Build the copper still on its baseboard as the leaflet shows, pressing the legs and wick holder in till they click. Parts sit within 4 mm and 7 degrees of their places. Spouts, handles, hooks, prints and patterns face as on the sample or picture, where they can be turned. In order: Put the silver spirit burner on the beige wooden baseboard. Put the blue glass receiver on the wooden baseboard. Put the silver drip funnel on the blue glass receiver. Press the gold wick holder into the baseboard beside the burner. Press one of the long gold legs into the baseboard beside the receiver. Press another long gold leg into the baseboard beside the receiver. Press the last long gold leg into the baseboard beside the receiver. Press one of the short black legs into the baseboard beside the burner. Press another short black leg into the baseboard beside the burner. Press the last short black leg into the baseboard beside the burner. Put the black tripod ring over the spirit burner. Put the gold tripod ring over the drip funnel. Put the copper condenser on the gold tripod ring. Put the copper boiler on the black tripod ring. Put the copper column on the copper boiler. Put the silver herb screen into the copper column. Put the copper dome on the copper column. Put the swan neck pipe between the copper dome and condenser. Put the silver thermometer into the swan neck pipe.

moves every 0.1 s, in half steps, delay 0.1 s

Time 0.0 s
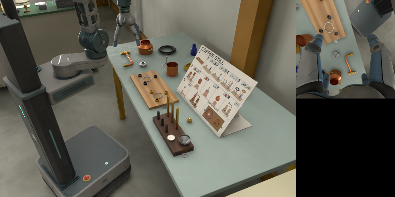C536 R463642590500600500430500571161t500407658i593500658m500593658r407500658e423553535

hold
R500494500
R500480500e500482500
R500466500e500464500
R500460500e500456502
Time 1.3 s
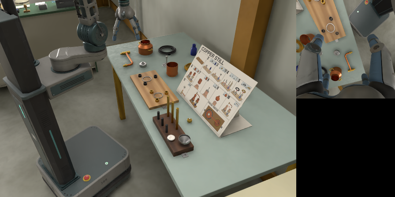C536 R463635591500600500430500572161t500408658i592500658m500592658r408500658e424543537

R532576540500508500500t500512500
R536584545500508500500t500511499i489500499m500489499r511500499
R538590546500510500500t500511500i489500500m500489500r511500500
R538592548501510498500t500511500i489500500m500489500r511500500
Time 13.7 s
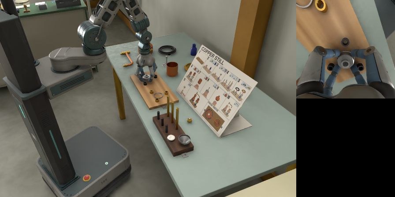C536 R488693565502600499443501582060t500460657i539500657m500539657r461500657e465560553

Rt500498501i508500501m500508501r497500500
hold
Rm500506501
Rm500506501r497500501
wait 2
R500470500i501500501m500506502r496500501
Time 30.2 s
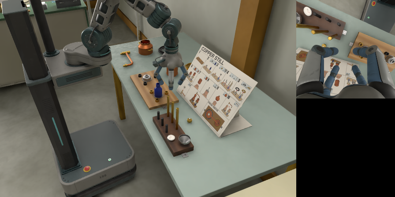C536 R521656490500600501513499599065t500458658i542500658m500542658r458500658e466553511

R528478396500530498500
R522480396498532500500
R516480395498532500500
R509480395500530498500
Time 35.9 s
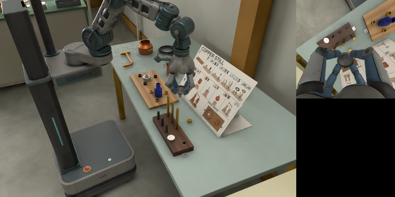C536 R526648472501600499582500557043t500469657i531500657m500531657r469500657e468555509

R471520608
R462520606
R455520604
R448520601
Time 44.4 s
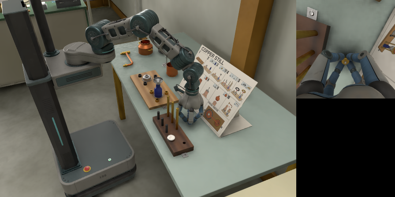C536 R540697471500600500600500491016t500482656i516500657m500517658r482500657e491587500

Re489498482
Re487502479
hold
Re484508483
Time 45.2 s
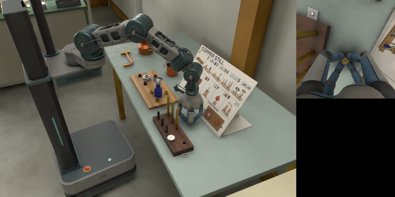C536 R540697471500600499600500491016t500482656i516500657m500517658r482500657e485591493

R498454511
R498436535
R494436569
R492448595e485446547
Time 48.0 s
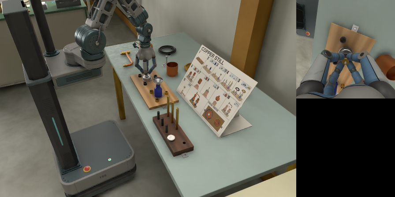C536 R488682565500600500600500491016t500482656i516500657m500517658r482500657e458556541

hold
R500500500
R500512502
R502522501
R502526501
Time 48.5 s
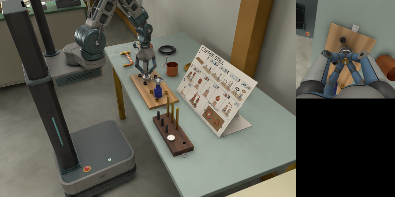C536 R488685565500600500600500491016t500482656i516500657m500517657r482500657e459557543

R502524500
R500524498
R500530500
Rt500525484m500462470
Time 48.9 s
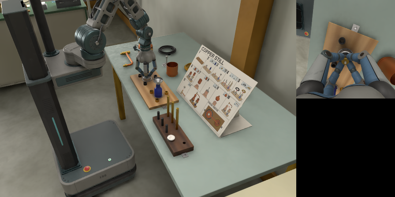C536 R489687565500600500600500491016t500482656i516500657m500517657r482500657e461559544

R500522498
hold
hold
R500510500t500519489i470500480m500470480r530500481
R500500500t500507497i489500495m500489495r511500495
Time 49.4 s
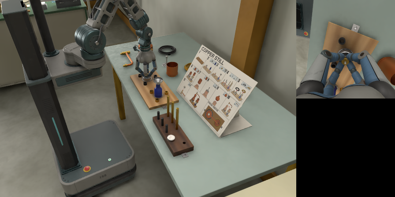C536 R489687565500600500600500491016t500482656i516500657m500517657r482500656e461559544

R500500500t500499500i501500500m500501500r499500500
R500500498t500497500i503500500m500503500r497500500
Rt500495500i505500500m500505500r495500500
Rt500491500i510500500m500509500r492500500
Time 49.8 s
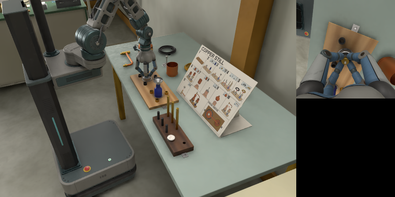C536 R489687565500600500600500491022t500479656i519500657m500520657r479500657e461559544

R500500500t500492501i510500500
Rt500496501i507500500
R500494500t500503501i497500500m500497500r504500500
R500468500i495500500r504500500
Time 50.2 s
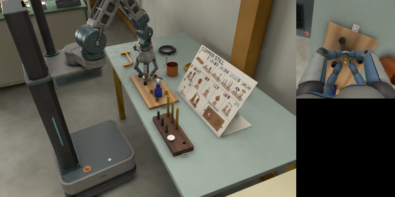C536 R489687565500600500600500491036t500472657i528500657m500527657r472500657e461558544

R501436496t500505500
R506418476500502500500t500503499i497500499m500496499r503500499
R515414451500504500500t500507497i490500496m500490496r510500496
R521428425500506500500t500502499i496500499m500497499r503500499
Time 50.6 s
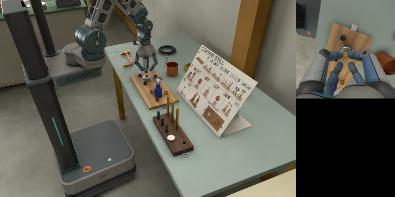C536 R490673561500600500600500490026t500477657i523500657m500522657r477500657e451550534

R527446407500506500500t500505498i492500497m500493497r507500497
R530464396t500497502i504500502m500505502r496500503
R532474393498506500500
R531478392498506500500
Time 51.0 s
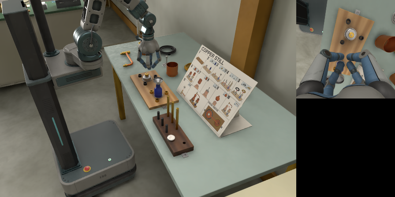C536 R495663542501600500599500487020t500480656i518500656m500518655r481500656e446548522

R531480392500506500500
R531482392500506500500r499500500e497510455
R531484392498506500500
R531482392498506500500
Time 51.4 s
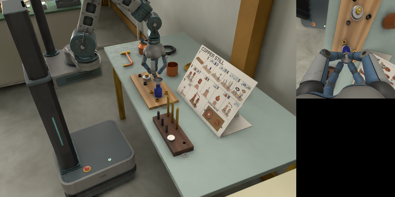C536 R502658518500600501598500482026t500478658i522500657m500522657r478500658e445549512

R532482393500506498500
R532484393500506498500
R530484394498506500500
R531484398498506500500
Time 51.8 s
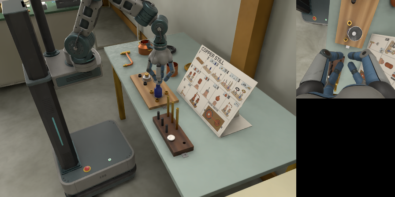C536 R509654495500600501597500478026t500478658i522500657m500523657r478500657e449552504

R527490407
R520504429500504498500
R513518454
R509514477498502500500
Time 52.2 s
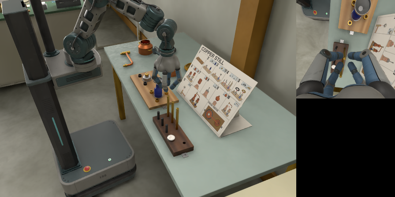C536 R514654478500600501597500475026t500478658i522500657m500523657r478500657e453556497

R502506493
hold
hold
R500526500e502512491
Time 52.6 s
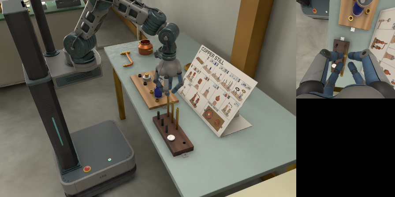C536 R514655476500600500597500474026t500478658i522500657m500523657r478500657e454557497

R500552500
R500558500
R500544502500500498500
R500524502
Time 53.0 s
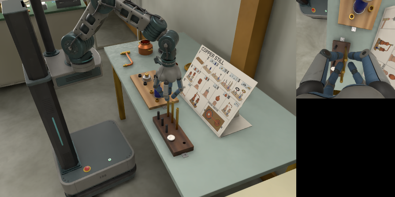C536 R514665476500600500597500474026t500478658i522500657m500523657r478500657e457561495

hold
hold
hold
Rt500505500i496500500m500496500r505500500
hold
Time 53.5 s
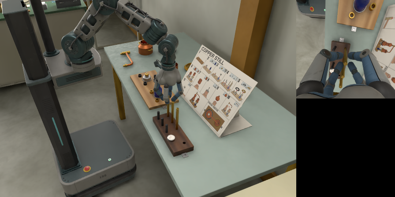C536 R514667476501600500597499474026t500478658i522500657m500523657r478500657e458561495

Rt500505500i496500500m500496500r505500500
Rt500505500i496500500m500496500r505500500
Rt500505500i496500500m500496500r505500500
Rt500505500i496500500m500496500r505500500
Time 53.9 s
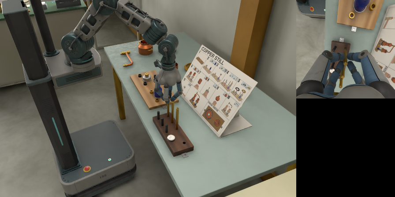C536 R514667476501600500597499474015t500484658i517500657m500518657r484500658e458561495

Rt500506500i496500500m500496500r505500500
Rt500506500i495500500m500496500r505500500
Rt500505497i493500497m500493497r507500496
Rt500515490i478500486m500478486r523500485
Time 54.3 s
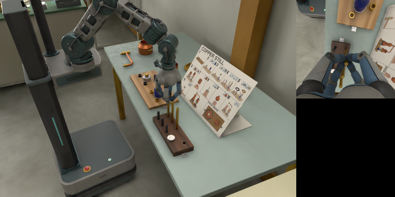C536 R514667476501600500597499474008t500488659i514500658m500516658r487500659e457561495

Rt500524482i465500473m500465473r535500472
Rt500526481i462500469m500462469r538500468
Ri463500470r537500469
hold
Rt500524483r537500470
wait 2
R498468500
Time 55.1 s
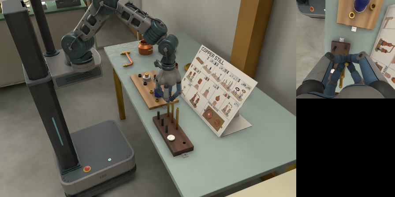C536 R514667476501600500597499474005t500490656i512500657m500514657r489500657e458561495

R495436505
R473424523500494500500
R449434545500490500500
R431456564500488500500
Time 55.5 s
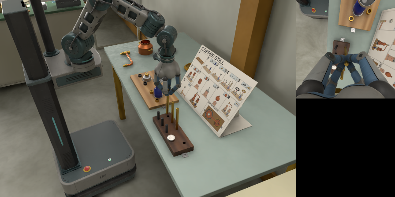C536 R511655479501600500597499477005t500490656i512500657m500514657r489500657e448553499

R424478576500488502500
R432490586500486502500
R446494598502486501500
R466494607502486501500
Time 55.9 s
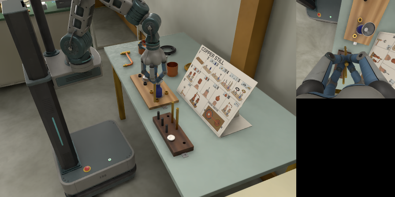C536 R496650496501600499599499486005t500490656i512500657m500514657r489500657e434546507

R483498609500486502500
R496508604500488502500
R502520592502488501500e520506522
R503534563502490500500
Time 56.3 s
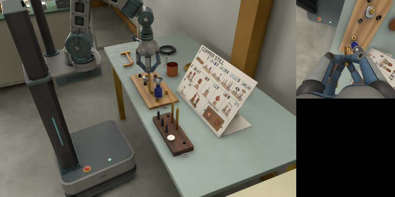C536 R493651518501600500600499495005t500490656i512500657m500514657r489500657e434545513

R500542533500494500500
R499528513
R501510504502498500500
hold
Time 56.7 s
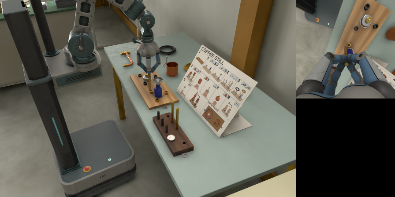C536 R493658525501600500600499500005t500490656i512500657m500514657r489500657e438546515

R500498498
hold
hold
R505500513t500523484i463501470m500462469r537501470
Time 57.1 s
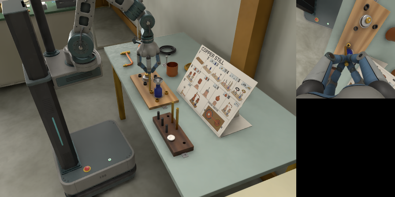C536 R493657525501600500600499500005t500490656i512500657m500514657r489500657e438546514

R511502528i463501470r537501470
R511510526i463501470r537501470
R505516513i463501470r537501470
R501520504i463501470r537501470
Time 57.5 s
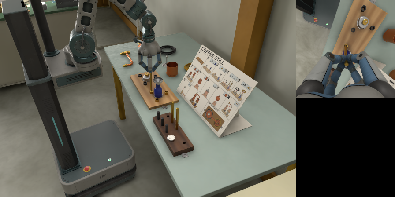C536 R495659529501600500600499500005t500490656i512500657m500514657r489500657e441547517

R500520502i463501470r537501470
R500522500i463502470r537502470
R500522498i463502470r537502470
R500522500i463502470r537502470
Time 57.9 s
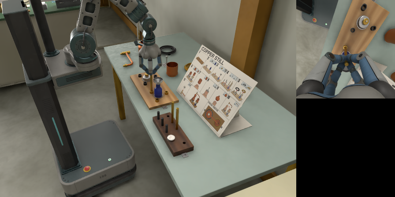C536 R495664529501600500600499500005t500490656i512500657m500514657r489500657e444548517

R498524500i463502470r537502470
R502524501t500525482i464500471m500463471
hold
hold
R502508501
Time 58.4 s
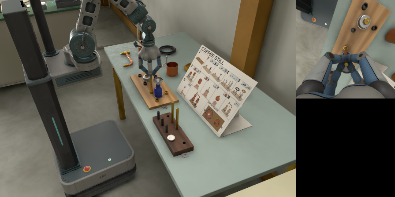C536 R495664529502600500600498500004t500490656i512500656m500513656r489500657e444548517

R502498501
R502496501
R502496501
hold
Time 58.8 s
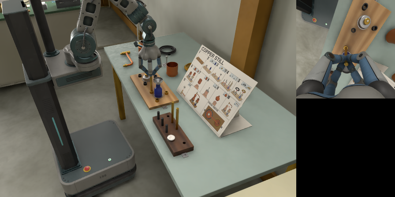C536 R495664529501600500600499500005t500490656i512500656m500513656r489500657e444548517

hold
R502498501t500513492i480500487m500479487r521500487
R502500501t500499500i500500499m500499500r501500500
Rt500498500i502500500m500502500r498500500
Rt500496500i504500500m500504500r496500500
Rt500491500i508500500m500509500r491500499
Rt500490500i509500500m500510500r490500499
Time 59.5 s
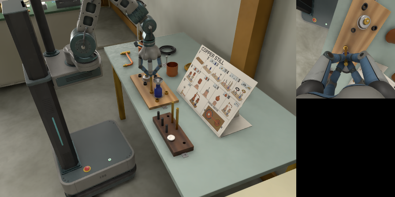C536 R495664529501600500600499500014t500485656i517500656m500518657r484500657e444548518

Rt500492501i506500501m500505501r492500500
Rr496500501
R500494500t500499501r499500501
R500470500
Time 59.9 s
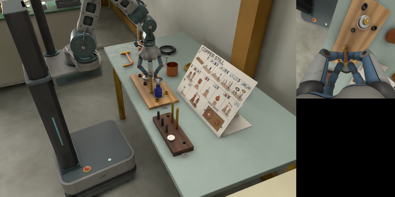C536 R495664529501600500600499500027t500477657i523500657m500523658r477500657e444548517

R503444495
R512442466500504500500
R523454435500508500500
R532476410499510502500
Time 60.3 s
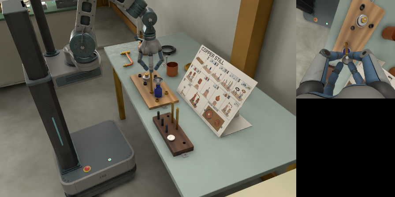C536 R498653522501600501600499497027t500477658i523500657m500523658r477500658e438546514

R536492401499512502500
R537500398500512500500
R537500396500512500500e525520461
R535500397498512500500
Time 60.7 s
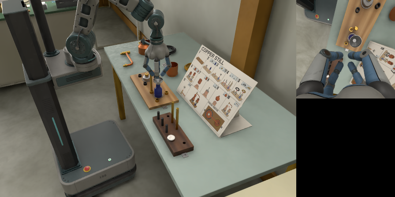C536 R505651501500600501599500489027t500477658i523500657m500523658r477500658e443549507

R535500399498512499500
R538500400500512498500
R538500400500512500500
R535502405498510500500
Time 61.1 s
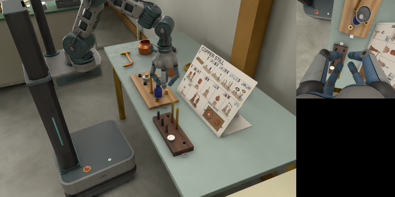C536 R513651479500600501598500480027t500477658i523500657m500523658r477500658e451555499

R532506418498510499500
R522516439498508499500
R514524457500506498500
R509518479
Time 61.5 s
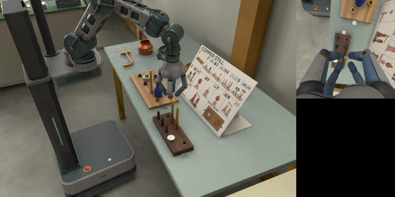C536 R518654465500600501597500474027t500477658i523500657m500523658r477500658e458561492

R503506495
R500500502498500500500
hold
R500500502
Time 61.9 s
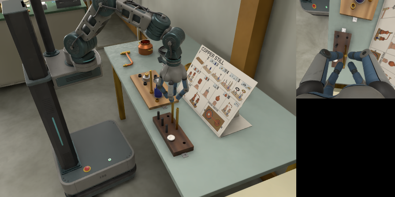C536 R519655464500600500597500474027t500477658i523500657m500523658r477500658e458561492

R499504502
R499526502
R500550500e510520489
R502556500
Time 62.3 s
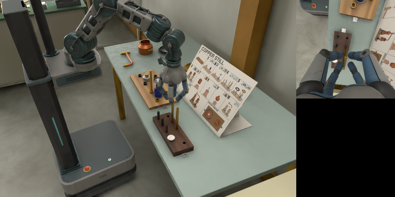C536 R518661464500600500597500474027t500477658i523500657m500523658r477500658e460563491

R500546500
R500524502
hold
hold
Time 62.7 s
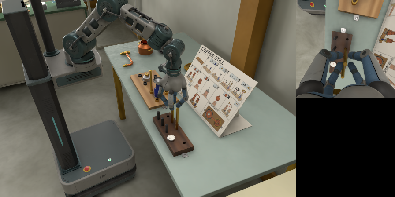C536 R519667464500600500597500474027t500477658i523500657m500523658r477500658e462566490

R500500500
hold
Rt500505500i495500500m500495500r505500500
hold
Rt500506500i495500500m500494500r505500500
Rt500506500i495500500m500494500r505500500
